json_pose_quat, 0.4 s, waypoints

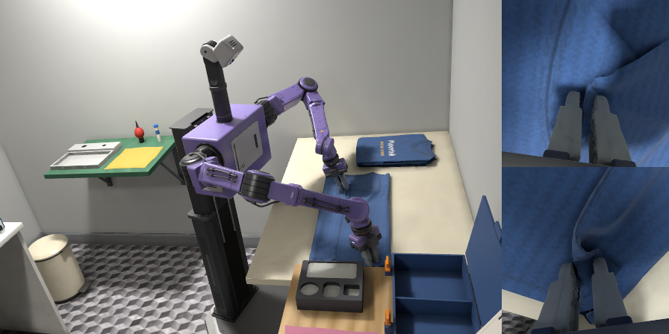R 630 -126 22, 18 4 -98, 49 86 13, 18. L 380 302 26, 30 8 -95, 92 25 31, 14. Base. Camera 1035 -1314 1068, -51 73 -45, 86 49 -17
{"right": {"position": [0.630, -0.126, 0.022], "rotation": [0.082, 0.257, 0.962, 0.045], "gripper": 0.018}, "left": {"position": [0.380, 0.302, 0.026], "rotation": [0.095, 0.601, 0.784, 0.125], "gripper": 0.014}, "base": [0.000, 0.000, 0.000]}

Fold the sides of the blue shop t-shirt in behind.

{"right": {"position": [0.603, -0.169, 0.020], "rotation": [0.011, 0.258, 0.966, 0.005]}, "left": {"position": [0.345, 0.293, 0.023], "rotation": [0.015, 0.609, 0.793, 0.019]}}
